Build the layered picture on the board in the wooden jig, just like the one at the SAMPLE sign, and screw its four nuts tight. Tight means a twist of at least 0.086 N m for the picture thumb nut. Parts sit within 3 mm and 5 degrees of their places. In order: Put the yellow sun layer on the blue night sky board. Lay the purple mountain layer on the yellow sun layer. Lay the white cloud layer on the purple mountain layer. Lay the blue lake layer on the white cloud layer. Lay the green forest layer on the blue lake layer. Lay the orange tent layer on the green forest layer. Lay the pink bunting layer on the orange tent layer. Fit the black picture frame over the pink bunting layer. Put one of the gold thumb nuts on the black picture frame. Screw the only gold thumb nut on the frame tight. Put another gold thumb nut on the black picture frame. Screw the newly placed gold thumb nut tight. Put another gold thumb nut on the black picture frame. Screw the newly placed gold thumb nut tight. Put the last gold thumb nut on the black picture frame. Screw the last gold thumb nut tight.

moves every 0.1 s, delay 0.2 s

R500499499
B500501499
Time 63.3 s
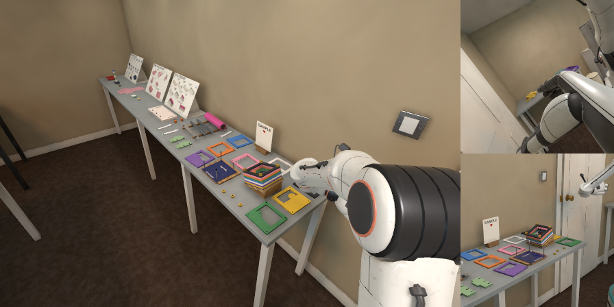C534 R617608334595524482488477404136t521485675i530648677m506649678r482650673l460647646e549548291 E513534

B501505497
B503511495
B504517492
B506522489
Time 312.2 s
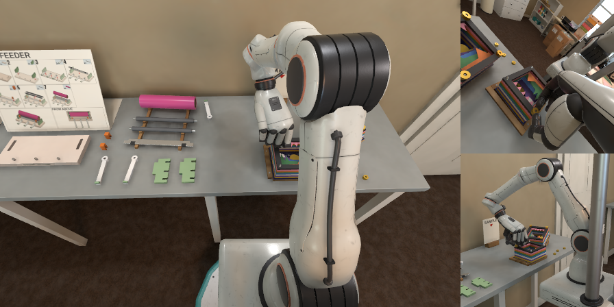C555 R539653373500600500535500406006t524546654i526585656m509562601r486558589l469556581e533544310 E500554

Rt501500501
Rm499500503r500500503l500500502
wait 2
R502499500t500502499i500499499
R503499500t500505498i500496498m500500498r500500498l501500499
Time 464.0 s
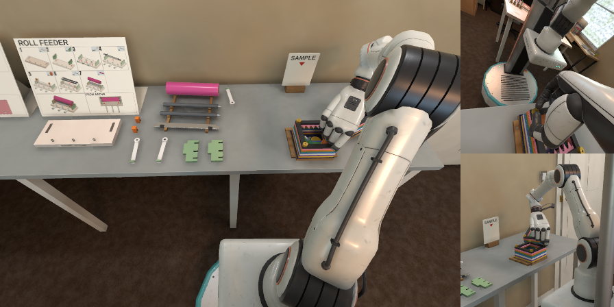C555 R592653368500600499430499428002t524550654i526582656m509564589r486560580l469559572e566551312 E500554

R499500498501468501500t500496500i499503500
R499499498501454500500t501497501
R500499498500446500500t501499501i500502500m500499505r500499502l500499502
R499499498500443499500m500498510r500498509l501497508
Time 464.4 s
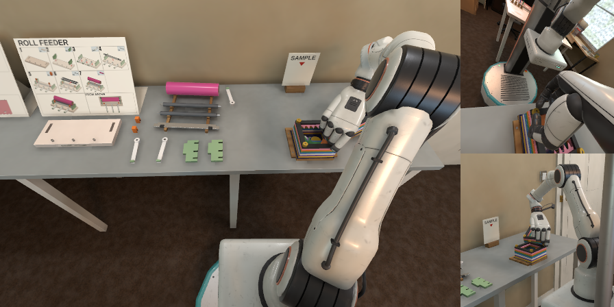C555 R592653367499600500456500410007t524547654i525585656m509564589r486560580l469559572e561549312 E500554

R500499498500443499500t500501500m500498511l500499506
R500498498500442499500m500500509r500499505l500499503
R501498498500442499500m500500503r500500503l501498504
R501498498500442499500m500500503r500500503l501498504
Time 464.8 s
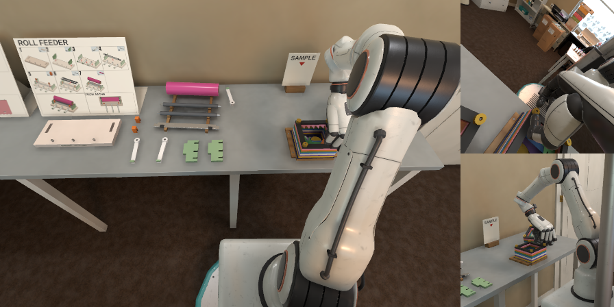C555 R593653366499600501550501413007t524546655i525587656m509561601r486558588l469557579e550541304 E500554

R501498498500443499500m500500503r500500503l501499504
R501498498501446499500r500500503l501500503
R501498499501448499500t500501500i500499500r500500503
R501499499501451499500t500502499r500500501l500500501
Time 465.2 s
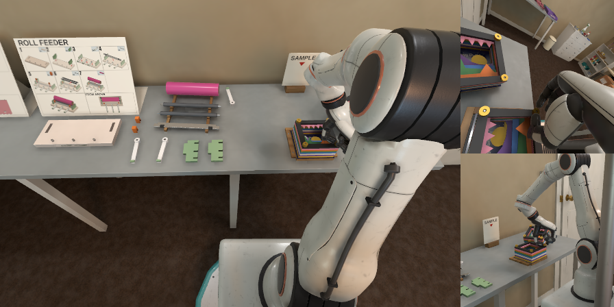C555 R594653366499600499598501482006t524546655i525587656m509561605r486557592l470555584e544532283 E500554

R501499500502453499500t500501500r500500501
R502499500502459500500t500504500i500495500
R501499500502468500500t500500501
R501498500502480500500t500499500i500498500
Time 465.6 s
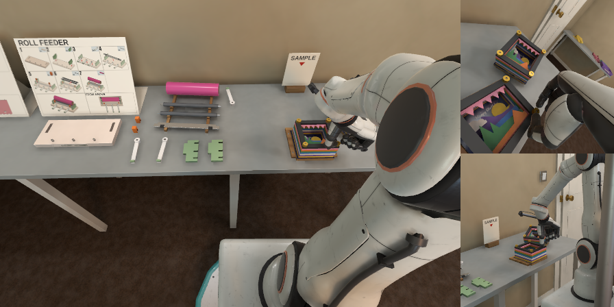C555 R595653367499600499590501544005t524548654i525586657m509561605r486557594l470555585e541529267 E500554

R501498500501492500500t500503498i500498498m500500499r500500499l500501499
R500499500501505500500t501508496i502493496m500500496r500500496l501501496
R499500499501518500500t501510496i502491495m500499495
R499500499500530500500t501506498i501495498m500500495r500500496l501501496
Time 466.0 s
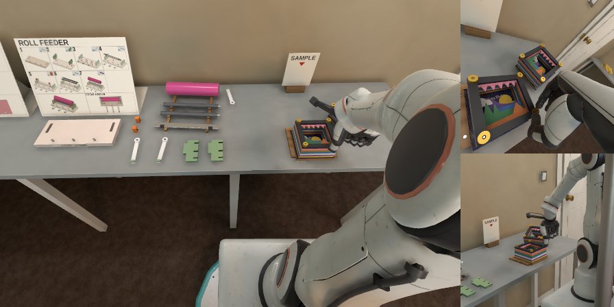C555 R595653367499600499577501564002t524549654i526583656m509561604r486557593l469556584e541529265 E500554

R498500499500540500500m500500495r500500496l500501497
R498500499499546500500m500500496r500500496l500501497
R497501499499549500500m500501497r499501496l500501497
R497501500499551500500t501506498i501494498m500501498
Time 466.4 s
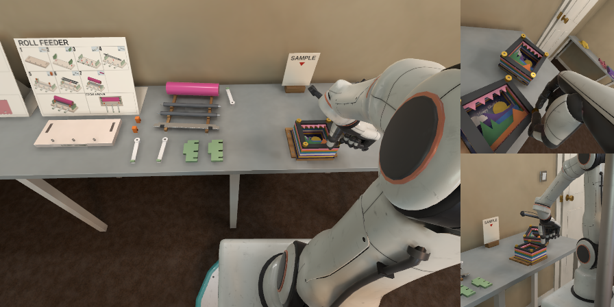C555 R594653366499600501598501519000t525551654i526582656m509561597r486557588l470557579e542530274 E500554

R498501501498553500500
R498502502498556501500t501508497i501493497m500501499r500501499
R498502502499558502500
R498502501499557502500t501510496i501492496m500500498r500502498l500500499
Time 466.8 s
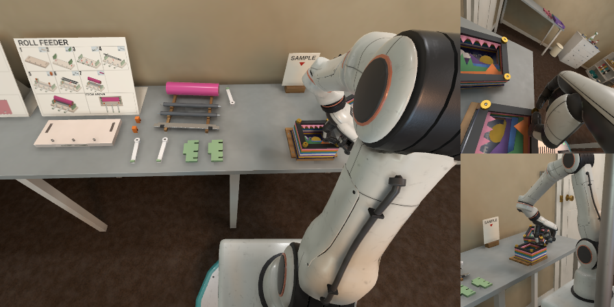C555 R594653366501600501582500443000t524551654i526581656m509562595r486558585l469558576e546537296 E500554

R498502502499557502500
R499502502499557502500t502511495i502490495m500500498r500501498l500501498
R500503501500557502500m500501498r500501498
R500503501501554501500t501507497i501493497
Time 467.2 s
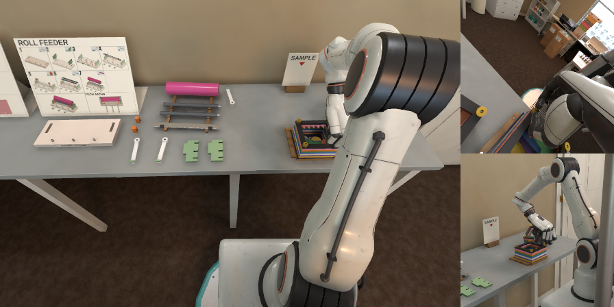C555 R592652367501600500497500400000t525551654i526582656m509563593r486560583l469558575e556547311 E500554

R500502500501547501500t500501500i500499500m500500501r500500501l500499501
R500502500501536502500t500499500i500501500m500499502
R500502499501518502500t500499500i500502500
Rt500498500i500503500
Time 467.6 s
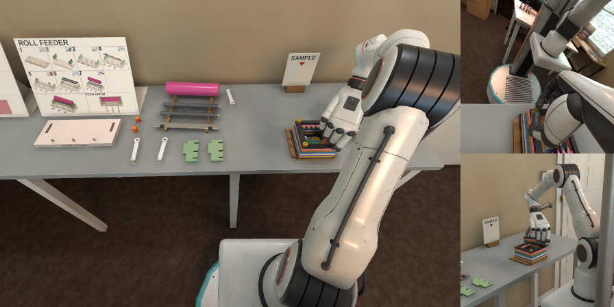C555 R592653368501600499437500423000t525551654i526582656m509563592r486560582l469558575e566551312 E500554

Rt500497500i499503500
R500501499501500501500t500497501i499503500
R500500499501494501500t500497501
R499499499500478500500t500499500
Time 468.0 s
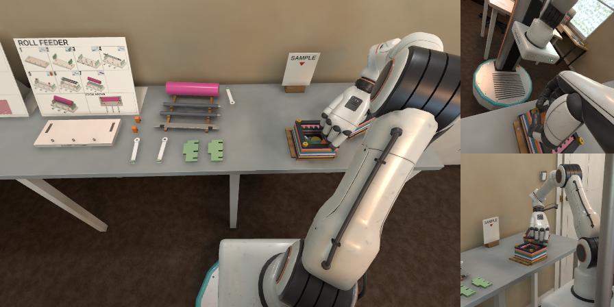C555 R592653368500600500430500429005t525548654i525585656m509563593r486560583l468558575e566551311 E500554

R499498498500462500500m500499505r500498504l501498503
R499499498500451500500m500499508r500497505l501498504
R499499498500445499500t500500501m499500508r500499503l501499503
R499498498500443498500m500500503r500500503l501500502
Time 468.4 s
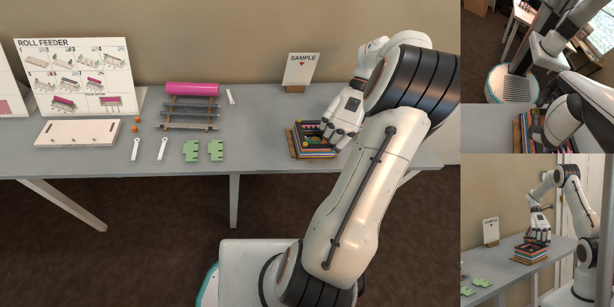C555 R592653367499600501464500407006t524546654i525587656m509562596r486559585l469556577e560549312 E500554

R500498497500442498500m500500503r500500503l501500502
R501498497499443499500m500500503l500500502
R501498498499442499500r500500503l500500502
R501498499500443498500m500501502r500500503l500500503
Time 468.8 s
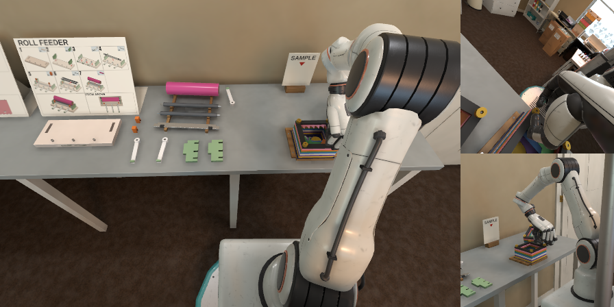C555 R593653366498600500558501418006t524546655i525587656m509561603r486558590l469556581e549540302 E500554

R501498498501444499500r500500503
R501498498501448499500r500499502l501500502
R501498499502449499500i500501500
R501498500502451500500t500504498i500497499m500500499r500500499l501500500
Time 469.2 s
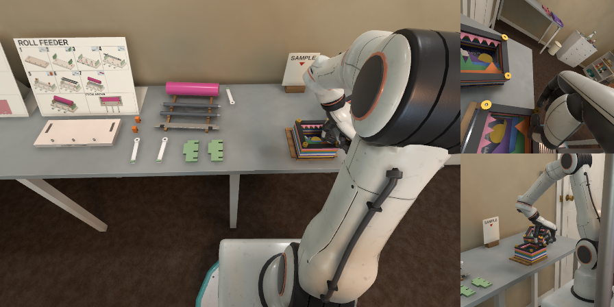C555 R594653366499600499598501479007t524546655i525587656m509562605r486558593l469556584e543531281 E500554

R502498500501455500500t500503500i500498501m500500501r499500500l500500501
R502499500502463499500t500504500i501496501
R501499500502472499500t500498501i501496501r500500501
R501499500502485500500t500500499i500498499m499500500r501500500l500500499
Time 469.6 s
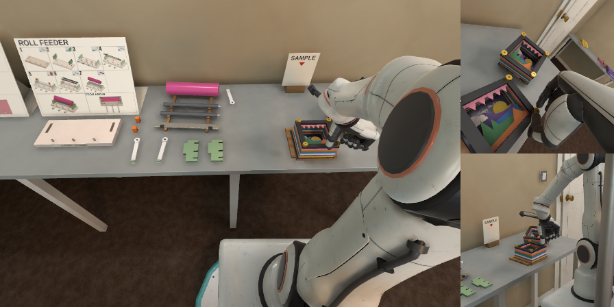C555 R595653367499600499584501554003t525549655i525585657m509562605r486557594l470556585e541529266 E500554

R501499500502498500500t500503498i500497497m500500497r500501497l501500497
R500499499501511500500t500506498i500495497m500499495r500500496l501500496
R499499499500522500500r500500496l501501496
R498500499500534500500t500503500i500498500m500500496r500501496l500501497
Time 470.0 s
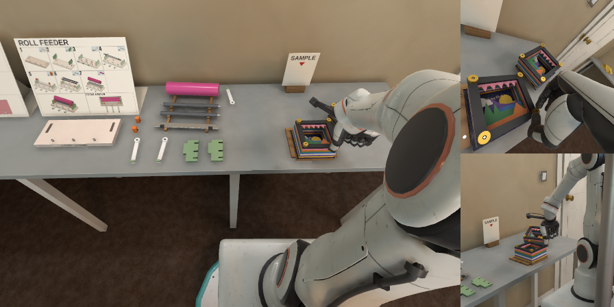C555 R595653367500600500578500562002t525549654i526583656m509562604r486557592l470556583e541529265 E500554

R497500499500543500500
R497501499499547500500t501502499
R497502500498549500500t501503499i500497499
R497502501498552501500
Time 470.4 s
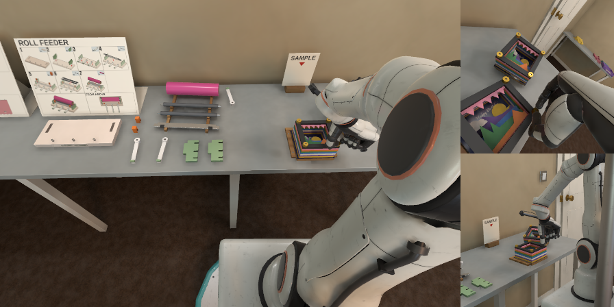C555 R594653366500600502600500503000t524551654i526582656m509562599r486558588l470557579e542530276 E500554

R497502501499555501500
R497502501499557501500t502504499i501496499m500500499
R498503501498558502500t502505498r500500499l500500499
R499503502499557502500i501495498m500501498r500501498
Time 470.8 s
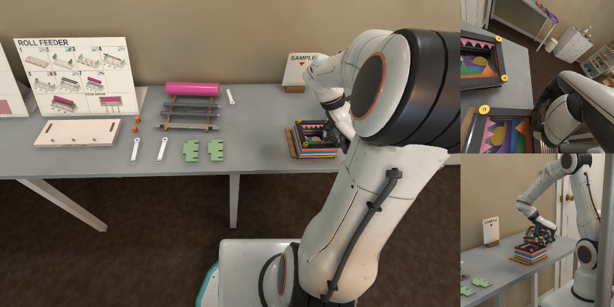C555 R593652366501600502569501427000t524551654i526582656m509562599r486558588l470557579e547538298 E500554

R499503502499557502500t501506497m500501498l501500498
R499503502500557502500
R500503502500558502500t501507497i501494498m500500498r499500498l500501498
R500503501500551502500t500503499i500497499m500500499r500500499l500501500
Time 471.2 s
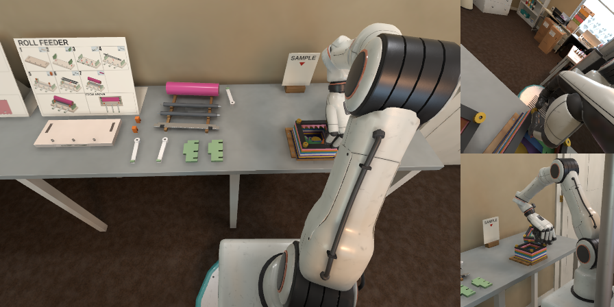C555 R592652367501600500487500401000t524551654i526582656m509563596r486559586l470557577e558548312 E500554

R500503500501543502500t500500501i500500501m500500501r500500501l500500501
R499502499501528501500t500499500i500501500
R499502499501511501500t501498500i500503500
R499501499501490501500t501497500i500503500
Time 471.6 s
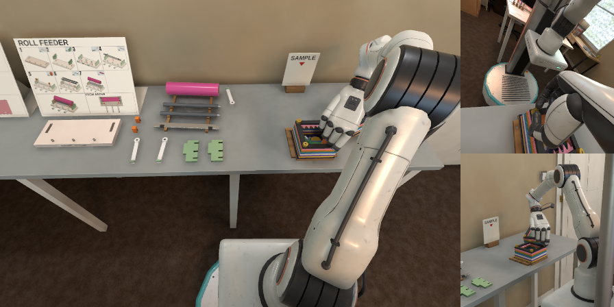C555 R592653368501600499431500428000t523550654i526582656m509563596r486559586l469557578e566551312 E500554

R500500498501471501500t500497501i499503500
R499500498501457501500t500497500
R499500498500448500500t500499500m500500503r500499503l500499502
R499499498500442499500i500501500r500500503l501498504
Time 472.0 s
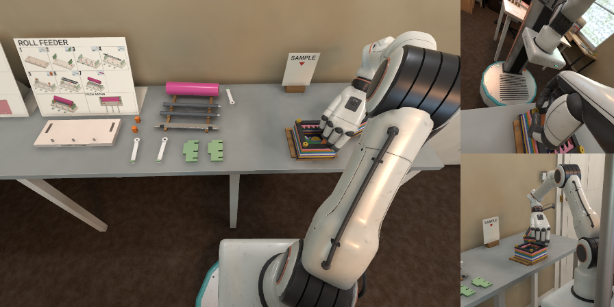C555 R592653367499600501461500408006t524547654i525585656m509563597r486559586l469557578e562550313 E500554

R499498498500442499500m500500503r500500503l501498504
R500498497500442499500m499500503r500500503l501499503
R501498498500443498500i500500501m499500503r499500503l500500502
R501498498500442498500m500500503l500500502
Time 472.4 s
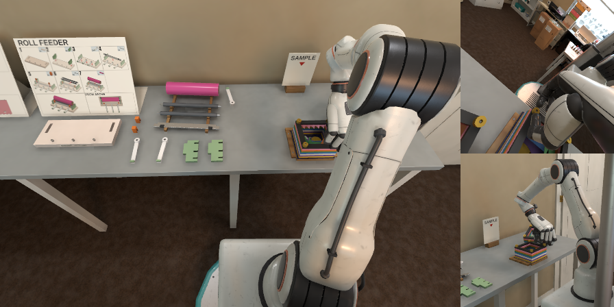C555 R593653366498600501546501411006t524547654i525586656m509562601r486558590l470555582e550541304 E500554

R501498498500444499500m500500503r500499502
R501498498500445499500m500500503
R501498499501448499500
R501499499501451500500t500501500i500498499m500500501
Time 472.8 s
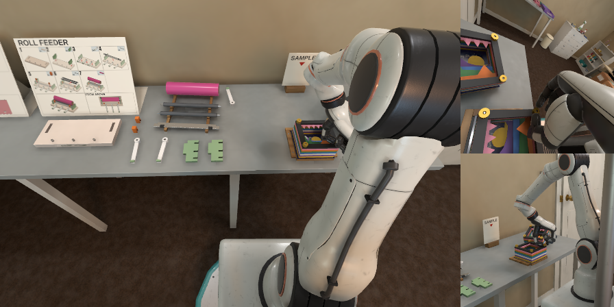C555 R594653366499600499598501478006t524547654i525587657m509562604r486557593l469555584e544532284 E500554

R502499499501453500500t500504499i500495498m500500498r500500498l501501498
R502499500502457499500t500504501i500495500m500500501r500500501l501500500
R501499500502466500500t500504501i500496501m500500501
R501499500502478500500t500501499i500499499m500500501r500500501l500500501
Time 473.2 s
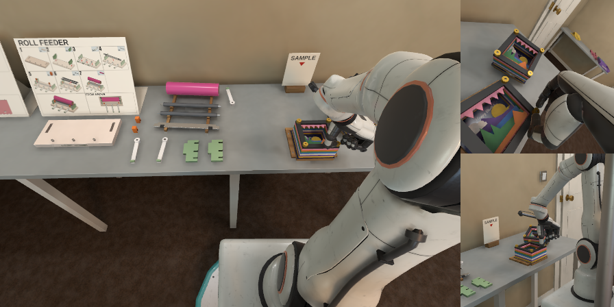C555 R595653367500600499588501548002t524549654i525584656m509562604r486557592l470555583e541529268 E500554

R501499500502490500500t500501498i501497497m500500497r500500497l500501498
R500499500501502500500t500504498i501495497m500500496r500500496l500501497
R500499499501515500500m500500496r500500496l501501497
R499500499500527500500i500497500m500500497r500501497l501501498
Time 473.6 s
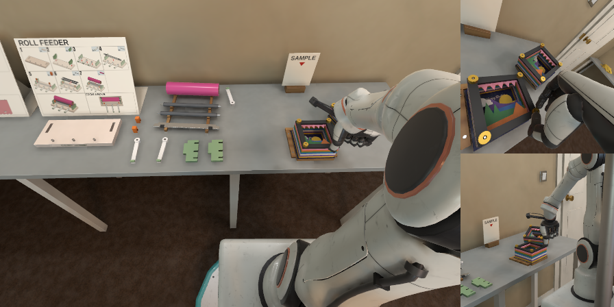C555 R595653367499600500578501563001t524550654i526582655m509562602r486557591l470556582e541529265 E500554

R498501498500538500500
R497501499499545500500l500500499
R497502499499549500500
R497502500499551500500
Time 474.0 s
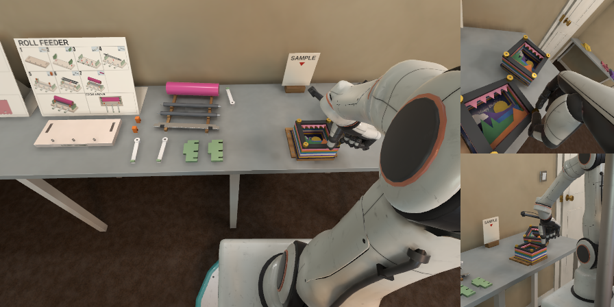C555 R595653366499600501599500514000t524551654i526582656m509562599r486558588l470557580e542530274 E500554

R497502500498554501500
R497502501498556501500
R497502502498557501500
R498502502499556502500
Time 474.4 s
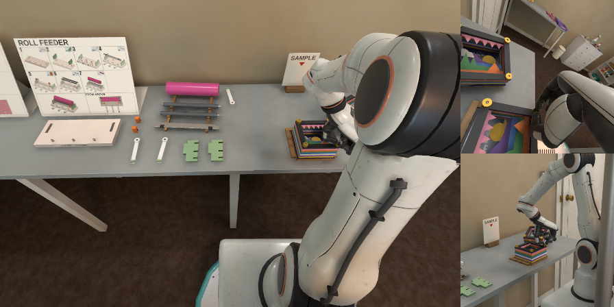C555 R593653366501600501577500437000t524551654i526582656m509562599r486558588l470557580e546536295 E500554

R499502502500557502500
R499502502500557502500
R500503502500557502500
R500503501500556502500t501502499
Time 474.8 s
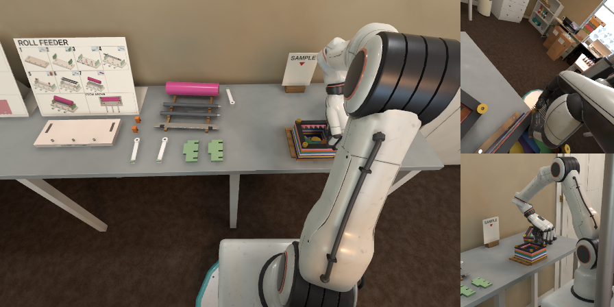C555 R593653367501600501502501400000t524551654i526582656m509562599r486558588l470557580e556547311 E500554

R500502501501550502500t500501500i500499500
R500502500501538502500t500499500i500501500
R500502500501521502500i500502500
Rt500498500i500503500
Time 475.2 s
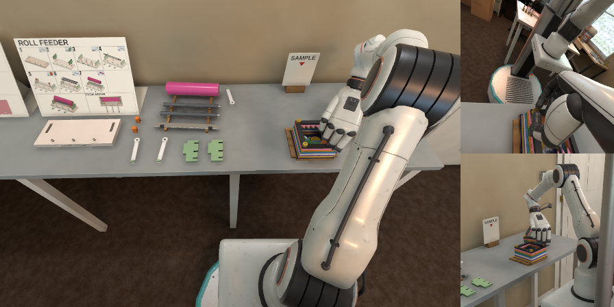C555 R592653368501600499434500425000t524550654i526582656m509562599r486558588l470557580e565551312 E500554

R499501499t500497501i499503501
hold
R500499499501496500500t500498500
R500498499501482500500
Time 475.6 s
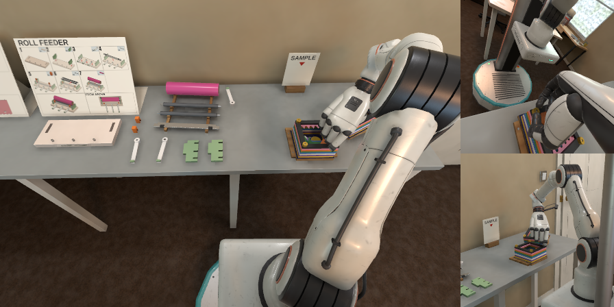C555 R592653368500600500430500429005t524547654i525585657m509562599r486558588l470557580e566551311 E500554

R499498499500466500500i500501500m500500502r500500502l500499502
R498499498500453500500t500500501m500500503r500500503l500500502
R499499498500445499500m500500503l500500502
R500498497500443498500m500500503r500500503l500500502
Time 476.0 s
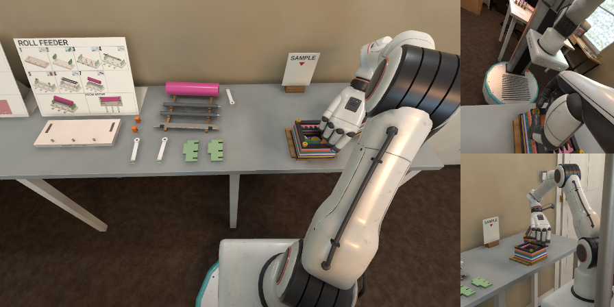C555 R592653368499600501460500408006t524546654i525586657m509562601r486558589l469556581e561549312 E500554

R500498497499442498500m500500503
R500498498499443499500r500499502l501500502
R500498498500443499500l501499501
R501498498500443498500
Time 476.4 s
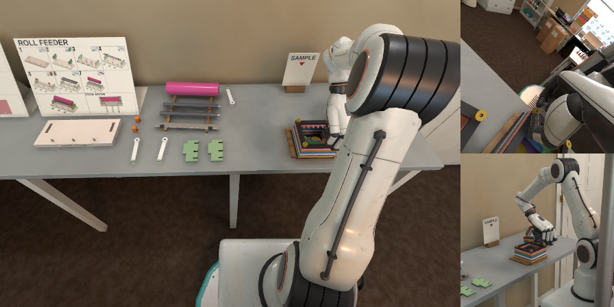C555 R593653366498600500554501416006t524547655i525587657m509561605r486558593l469556584e549540303 E500554

R501498498501443498500
R502498499501446499500
R502498499501449499500t500501500i500498500
R501498499501451499500t501502499i501497499
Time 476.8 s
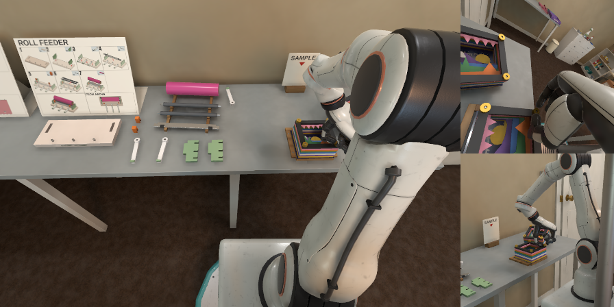C555 R594653366499600500597501476006t524547655i525587657m509561605r486557593l470555584e543532282 E500554

R501499500501454500500t500502500i500498500
R502499500502461500500t500504500i500495500
R502499500502471500500t500499500i500496500
R501498500502483500500t500501499i500498498
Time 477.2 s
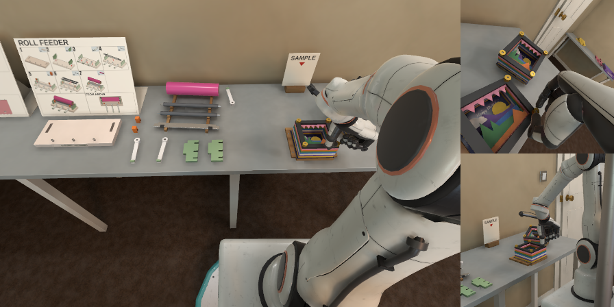C555 R595654367499600499585501552003t524549655i525584657m509561605r486557593l470555584e541529267 E500554

Rt501503498i501497497m500500497r499501497l500501498
R500499499501508500500t501506498i501495498m500500496r500500496l501501497
R499499499501520500500t500504499i500497500m500500496r500500496l501501496
R498500499500532500500m500500497r500501497
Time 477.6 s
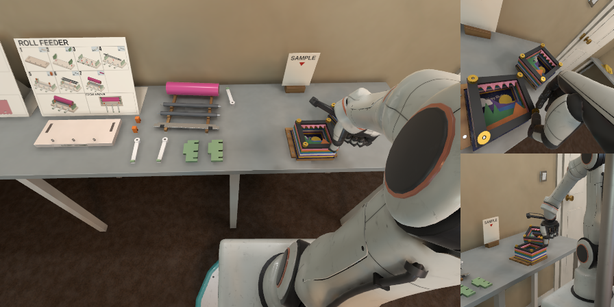C555 R595653367499600500578501563001t525549654i526582655m509562603r486557592l470556583e541529265 E500554

R498501499499541500500l500500499
R497501499499546500500t501503499
R497502500499549500500i500498499
R497502500498552500500t501504499i500497499
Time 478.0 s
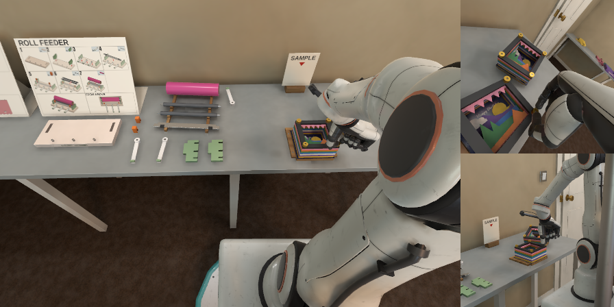C555 R595653366499600501599501516000t524551654i526581656m509562599r486558588l470556580e542530275 E500554

R497502501498554501500t502505499i501496499m500501499r500500499l500500499
R498502502499556501500t502506498m500501498r500500498l500501498
R498502502499557501500i501495498m500500497
R498503502499557502500t502507497i501494497m500500497r499501497l501501498
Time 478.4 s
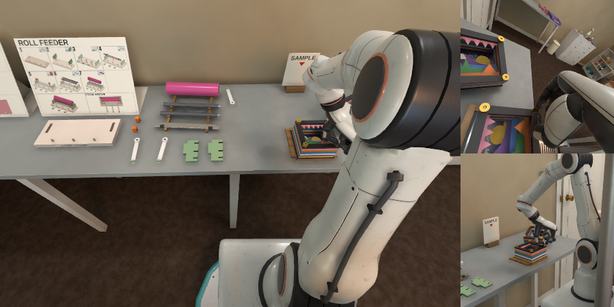C555 R593653366501600502572501431000t524551655i526581656m509562598r486558587l469557579e547537297 E500554

R499503502499556502500t502508497i501493497m500500497l501501498
R500503502499557502500t502508496m500501497r500501497l500501497
R500503501500558502500t502509496i501492497m500501496r500501497l500501497
R500503501500553501500t501504498i501496498m500500499r500500499l500500499
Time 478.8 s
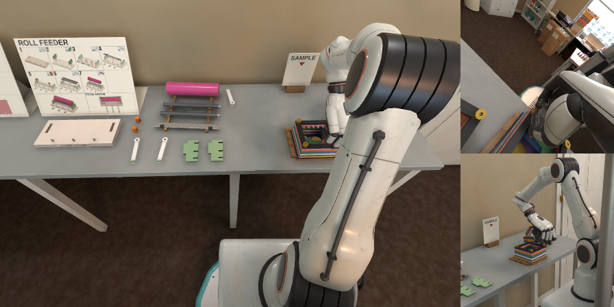C555 R593653367501600500504500400000t524551655i526581656m510562595r486559585l469558577e557548312 E500554

R500503500500546501500t500501500i500500501m500499502r500499502l500499502
R500502499501532502500t500499500i500501500
R500501499502515502500t500498500i499502500
R499501498501494501500t501498500i500503500
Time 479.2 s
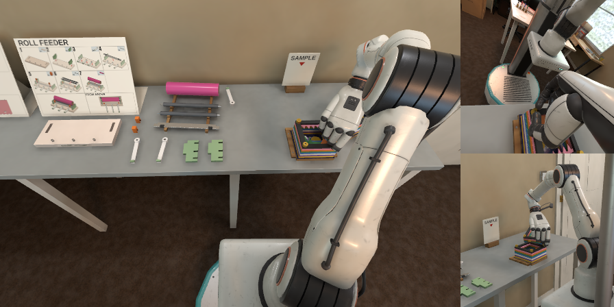C555 R592653368501600499435500424000t524550654i526581656m510562594r486558584l469558576e566551312 E500554

R499500498501475501500t501497500i500504500
R499500499501460500500t501497500
R499500498500449499500
R499499498500444499500i499501500m500500505r500500503l501500502
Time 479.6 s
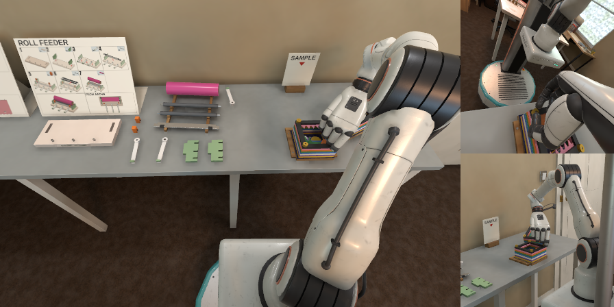C555 R592653368499600501458500409005t524547654i526585656m510562595r486558585l469557577e562550312 E500554

R500498498499442499500m499500508r500501505
R500498497499442499500t500501500m499500508r500501505l500500502
R500498498500443499500m500500503r500500503l500500502
R501498498500442499500m500500503r500500503l500500502
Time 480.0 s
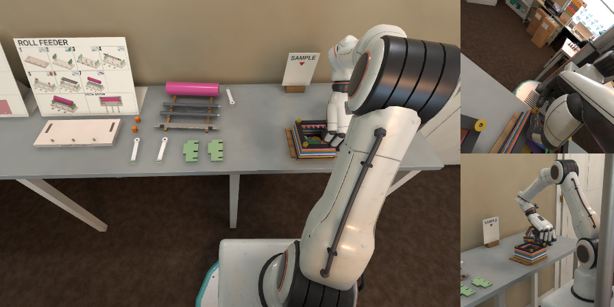C555 R593653366498600500542501409007t525546654i525587656m509562602r486559589l469557579e551542305 E500554

R502498498500442498500r500499502l500500502
R501498498501444499500r500499502l500500502
R501498499501448499500
R502498499502451499500r500499501l501498503
